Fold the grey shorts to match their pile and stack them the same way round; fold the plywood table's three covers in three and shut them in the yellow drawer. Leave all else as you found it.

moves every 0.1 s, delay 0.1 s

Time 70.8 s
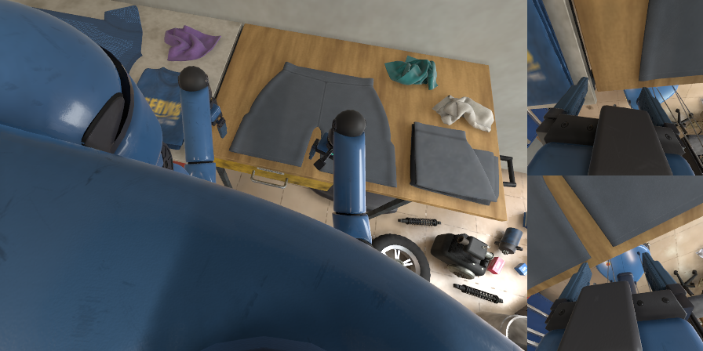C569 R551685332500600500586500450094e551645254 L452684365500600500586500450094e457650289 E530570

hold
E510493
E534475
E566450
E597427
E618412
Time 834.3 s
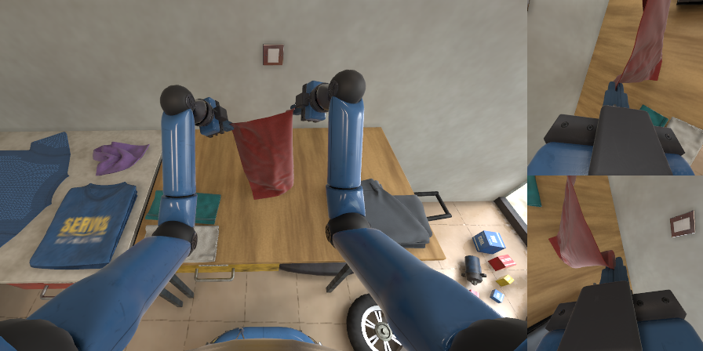C551 R522612404465570562505435576005e547627312 L471624401536576554519550416002e447630308 E500552

R503496510498508500500 L498480514504495505500
R502495509498508499500 L499481513504496505500
R502496508498507499500 L499481512504496504500
R502497507499506500500 L499484510503496503500
R501497506499505500500 L499487508502497503500
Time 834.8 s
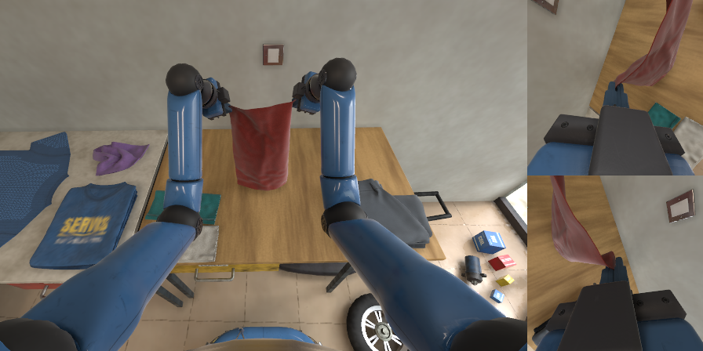C551 R523610410476573564516438577005e544622316 L470613409524575562522558421002e451624314 E500552

R501498504499504500500 L499491506502498502500
R501499502 L500494504502499501500
R500499501500501500500
hold
hold
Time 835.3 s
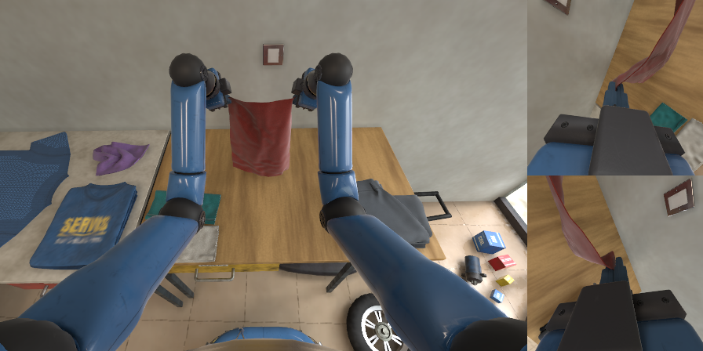C551 R524609413480574564521439577005e543620317 L470609412519574565522561424002e452621317 E500552

hold
hold
hold
hold
hold
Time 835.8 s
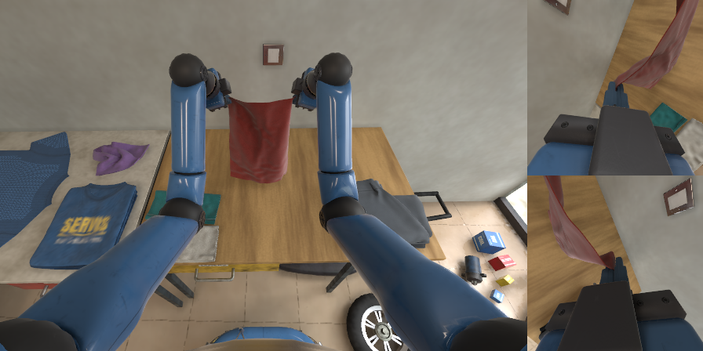C551 R524609413480574564521439577005e543620317 L470609412519574565522561424002e452621317 E500552

hold
hold
hold
hold
hold
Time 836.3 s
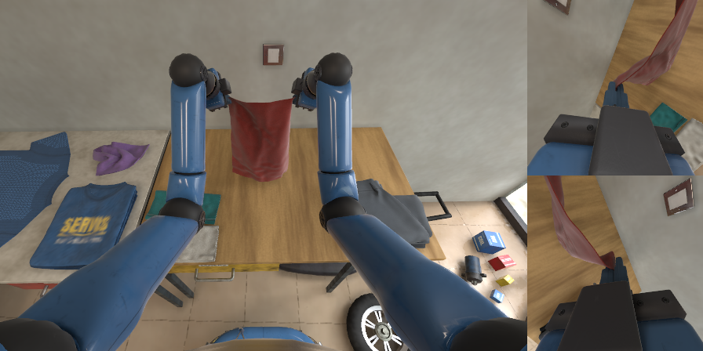C551 R524609413480574564521439577005e543620317 L470609412519574565522561424002e452621317 E500552

hold
hold
hold
R502499499 L501499500
R504499499 L503499500
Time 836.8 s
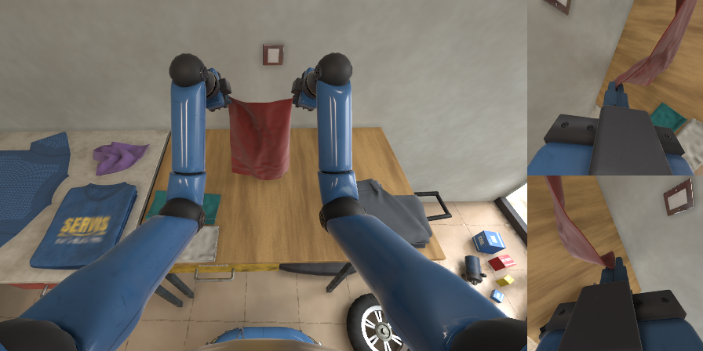C551 R524609413480574564521439577005e543620317 L470609412519574565522561424002e452621317 E500552

R507500500 L506500500
R510500500 L509500500
R512500499 L511500500
R513500499 L511500499
R512501500 L509500499
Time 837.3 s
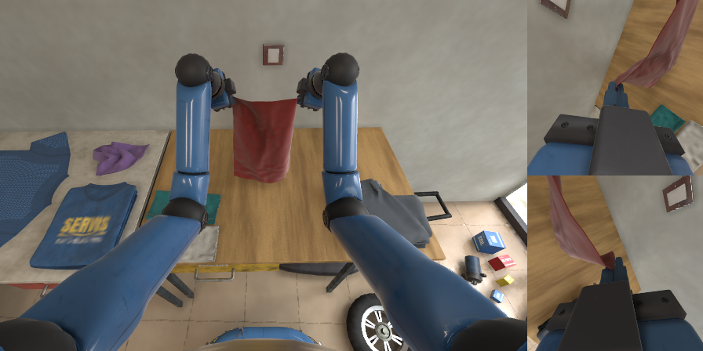C551 R529609412480574564521439577005e546621317 L474609412519574565522561424002e455620316 E500552

R510501500 L508500500500500500500
R508501500 L507500500
R505501500 L505500500
R503501499 L502501499
R501502499 L500502499
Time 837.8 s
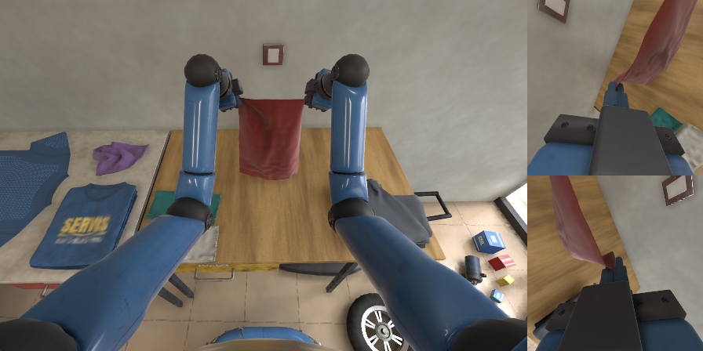C551 R533610413479574564521439577005e548621317 L478610412519574564522561424002e456620316 E500552

R500503499 L500504499
R499505499 L500505499
R500507498 L500506498
R500508498 L500508498
R500510497 L500511497
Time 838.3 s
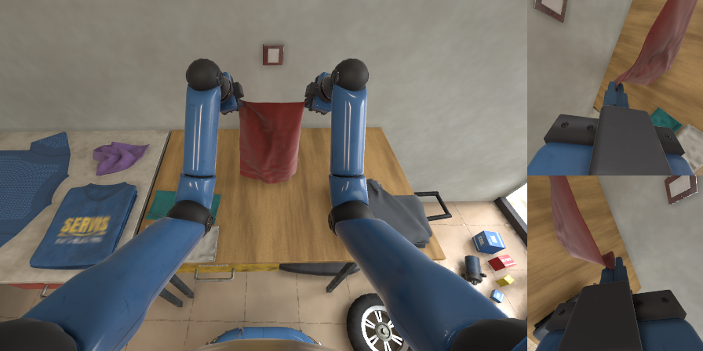C551 R533612412480574564521439577005e549623315 L478612412519574564522561424002e456622315 E500552

R500513496 L500513496
R500516496 L500516496
R500517495 L500517495
R500518494 L500518494
R500519494 L500519494
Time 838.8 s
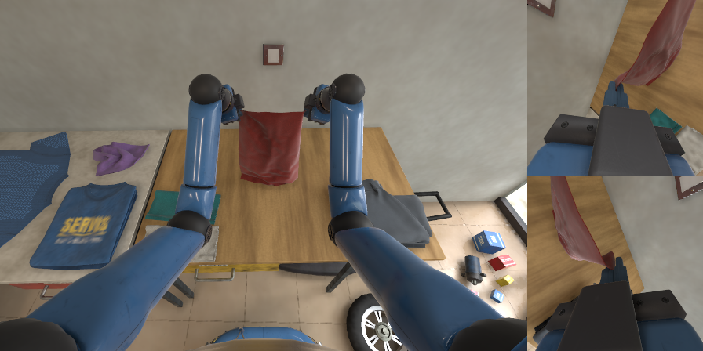C551 R533620410480574564521439577005e549628311 L478620410519574564522561424002e456627311 E500552

R500520492 L500521492
R500522489 L500522489
R500524485 L500524485
R500526482 L500526482
R500527480 L500528480
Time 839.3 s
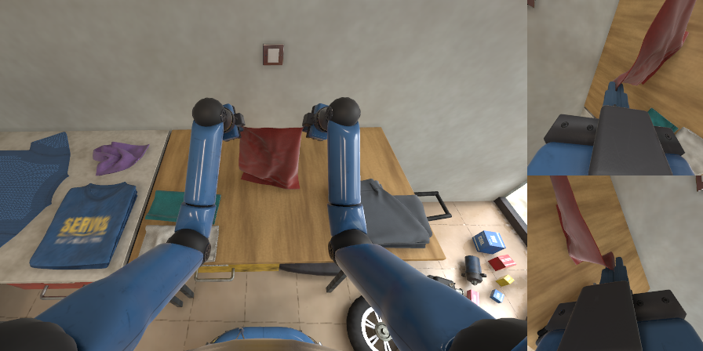C551 R533632405480574564521439577005e549636302 L478633404519574564522561424002e455635302 E500552

R500528479 L500528479
R500528478 L501527478
R500526478 L501526478
R500524479 L500525479
R500524479 L500523480
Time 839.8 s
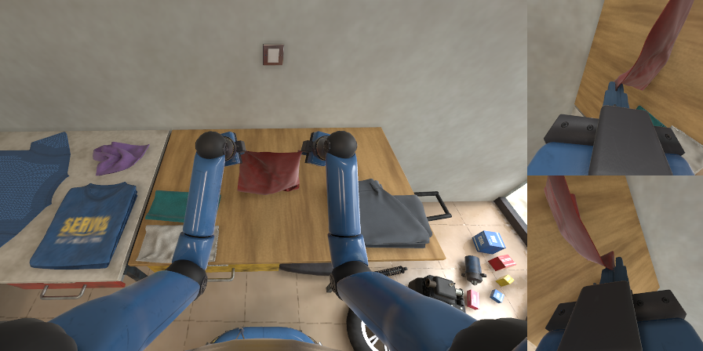C551 R533648393480574564521439576005e550645287 L478648393519574565522561424002e453645287 E500552

R500524479 L500523479
R500522478 L500522478
R500522478 L500522478
R500522478 L500522478
R500522477 L500522477
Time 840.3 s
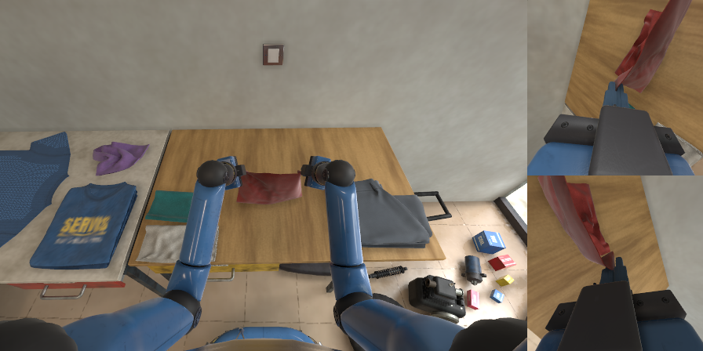C551 R534661381480574564521439577005e551652271 L478661381519574565522561424002e451651272 E500552

R500521477 L500521477
R500520477 L500520477
R500519477 L501519477
R500519477 L501519477
R500519477 L500519477
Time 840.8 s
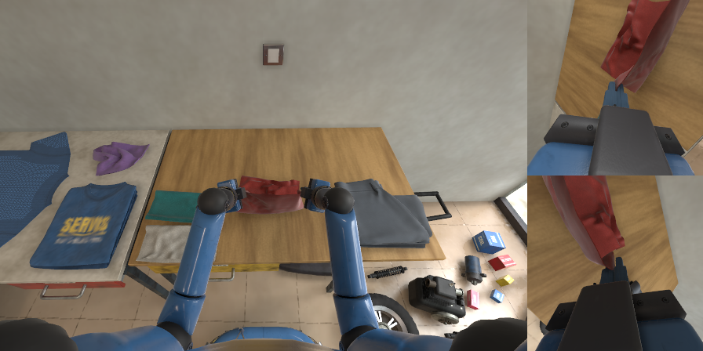C551 R534674367480574564521439577005e552655252 L478674367519574564522561424002e447655254 E500552

R500518477 L500518477
R500517477 L500518476
R500518476 L500518476
R500518475 L500517476
R500517475 L500517476
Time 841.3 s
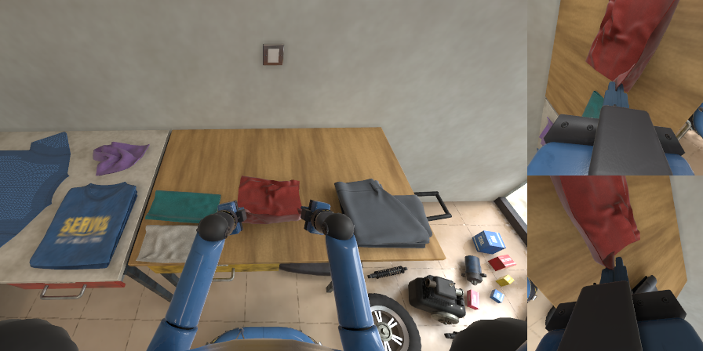C551 R534684354480574564521439577005e553655236 L478684354519574565522561424002e443655239 E500552

R500516476 L500517475
R500516476 L501516476
R501515476 L501515476
R501514477 L500514477
R500513478 L500513477
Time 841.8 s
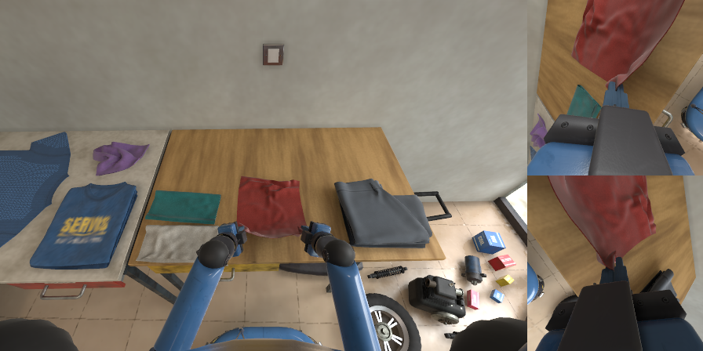C551 R534692342480574564521439577005e555653225 L479692341519574565522561424002e438653229 E500552

R500512479 L500512478
R500511479 L500511479
R500510479 L500510480
R500509479 L500508479
R500508478 L500508478
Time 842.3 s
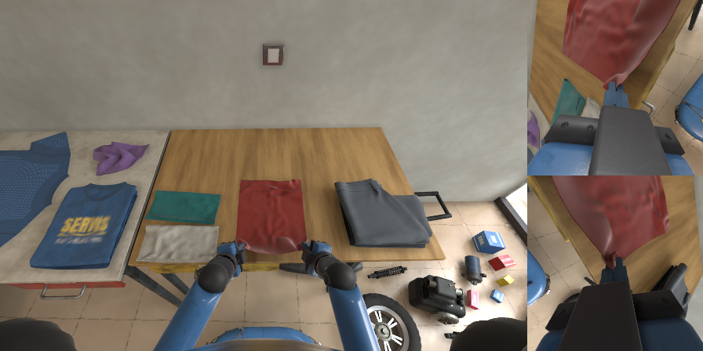C551 R534699330480574564521439577005e557649213 L479699329519574565522561424002e432651220 E500552

R500508478 L500508478
R500508478 L500508478
R500508478 L501508479
R500507480 L501507480
R500506482 L500506481
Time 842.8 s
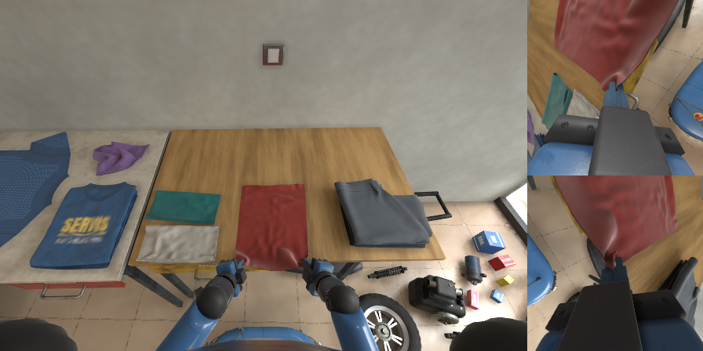C551 R534704318480574564521439576005e561644203 L479703317519574565522561424002e423647214 E500552

R501505484 L500505484
R500504487 L500505487
R500503490 L500503491
R500502494 L500502494
hold
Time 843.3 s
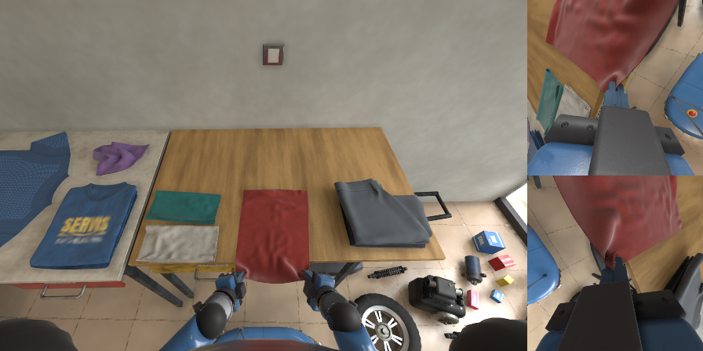C551 R534706309480574564521439577005e565640197 L479706309520574565522561424002e415644213 E500552

hold
hold
hold
R500497501499500500500 L500497502499500500500
R500494503498500500500 L501494504498500500500
R501491506497499500500 L501490507497501500500
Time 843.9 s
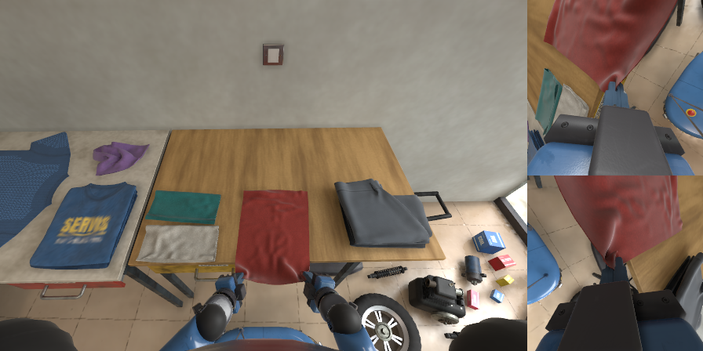C551 R534706309480574564521440577005e565640197 L479706308520574564522560423002e415644213 E500552

R501488509496499499500 L500488509496501501500
R501487511495499499500 L500488510495501501500
R501488511494499500500 L501488511495501501500
R501489511494500500500 L501488512494501501500
R501489511494500499500 L501489513494502501500
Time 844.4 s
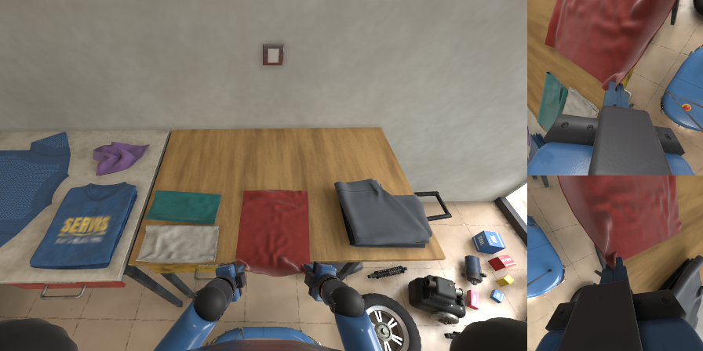C551 R534700314479579557519446582005e560643202 L479700313520579557520554418002e423647214 E500552

R501490512493499499500 L501490513493502501500
R501490514492498499500 L501490514492502501500
R501493515491499499500 L500492516491502501500
R501495515490499499500 L500495516491502502500
R501498515490498499500 L501498516491502502500
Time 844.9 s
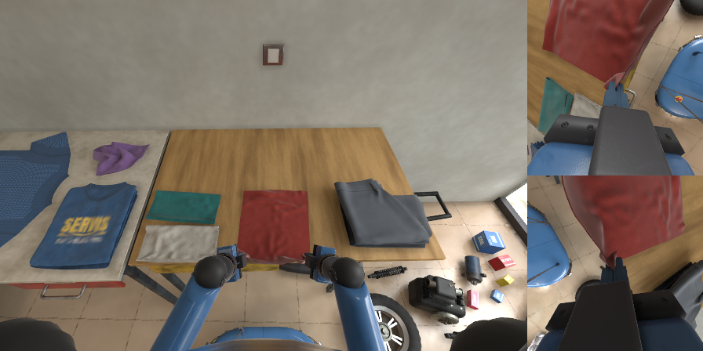C551 R535695321480587545517458589005e556650215 L480694321520587545516542411002e434652223 E500552

R501499515491498499500 L501500516490502501500
R501500515490499499500 L501500516490503501500
R501499516490499499500 L501500517490503502500
R502499516490498499500 L501500518490502502500
R502500516490498499500 L501500518489502501500
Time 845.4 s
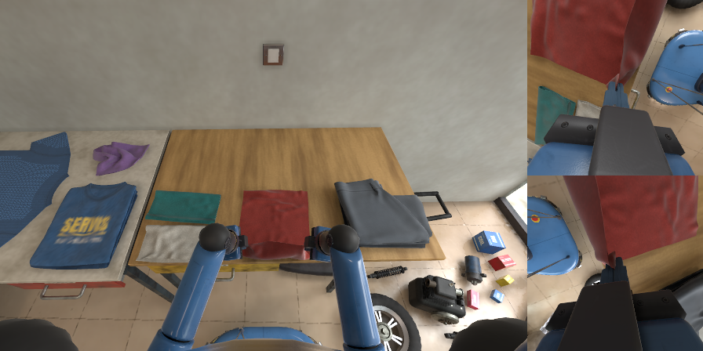C551 R536694329480594527514475596005e553655235 L480694330519594527510526404002e443655241 E500552

R501503517489499499500 L501502518489503501500
R501505517489499499500 L501504518490503502500
R501507517490498499500 L501507518490503502500
R501510517490498499500 L501510518490502502500
R501511516490499499500 L501511517490502501500
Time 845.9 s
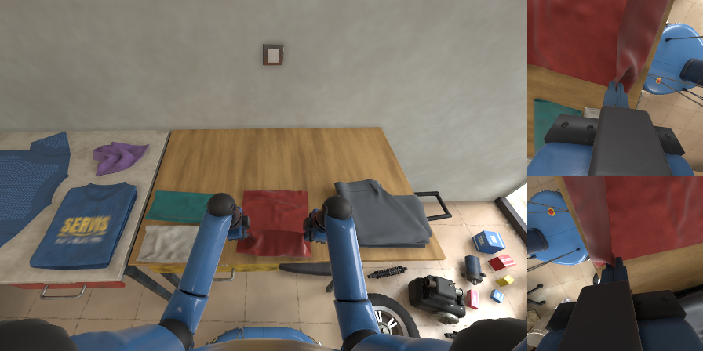C551 R536696339482598507510495599005e552655256 L481696340517598506505506400002e449654261 E500552

R501510515491499499500 L501511516491503501500
R501510514492499499500 L501510514492502501500
R501510512493499499500 L501510513492502501500
R502510512493499499500 L500511513493502501500
R502511512493499499500 L500511513493502501500
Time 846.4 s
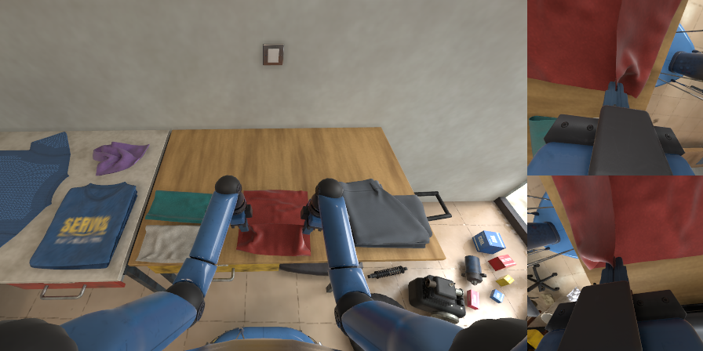C551 R537703348484598488508513599005e551650276 L481703350515598487500486401002e453647282 E500552

R501510511493499499500 L501509511493502501500
R500509509494499499500 L501508510494501501500
R500506506496499499500 L501506507496501501500
R501503504 L500504504
R500501501499500500500 L500501501499500500500
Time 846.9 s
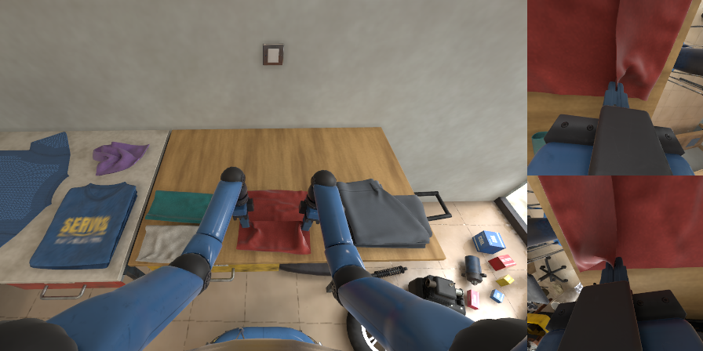C551 R537708352485596477506524597005e550646286 L482708355513596476498476403002e455642291 E500552

R500500500
hold
hold
R501500501500500499500 L500501500499500501500
R503500501499500497500 L499501500
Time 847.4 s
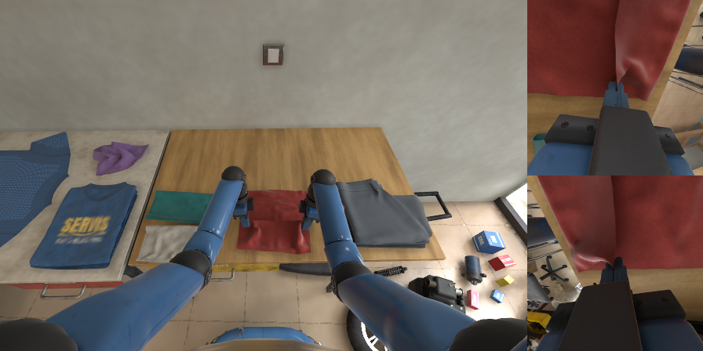C551 R538708353486596476506525597005e550645287 L482708355513596475498475403002e456641293 E500552

R505500502497500495500 L498500501498501502500
R506501503497500493500 L498500501497501503500
R506501504497499492500 L498501500497500504500
R506501503497499492500 L498501500497500503500
R505500502497500494500 L499500500498501502500
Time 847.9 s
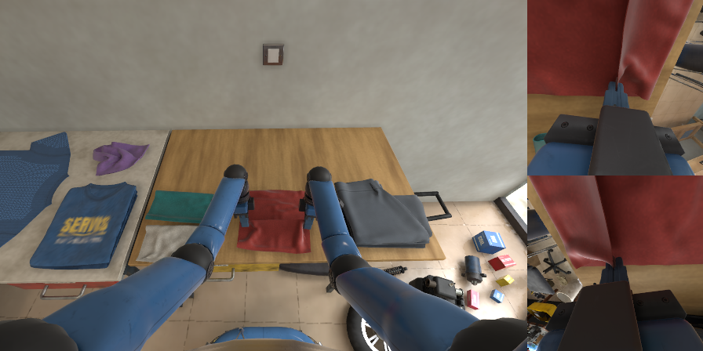C551 R540709354496596472508528596005e549643292 L481709356508595471499471404002e457639296 E500552

R504500501498500496500 L499500500499501502500
L499500500499500501500
hold
hold
hold
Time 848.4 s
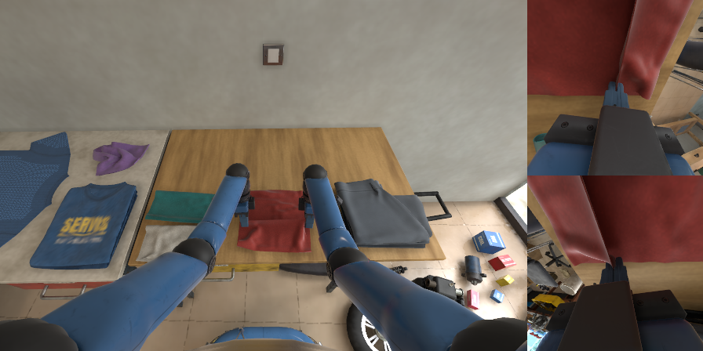C551 R542709355502595469510530595005e548641294 L480709356506595469499469405002e458637298 E500552

L500500498
R501500500500500500514 L500500497500500500514
R501499500500500500508 L500500497500500500511
R500499500
L500499500
R500500500500500500510 L500499501500500500510
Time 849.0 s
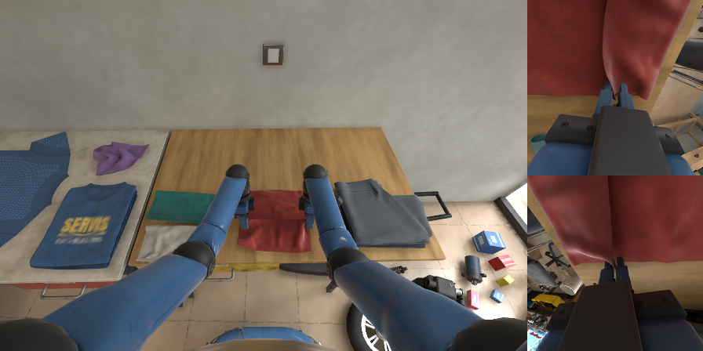C551 R542709355502595469510530595016e548641295 L480709355506595469499469405016e458638297 E500552

hold
hold
hold
hold
hold
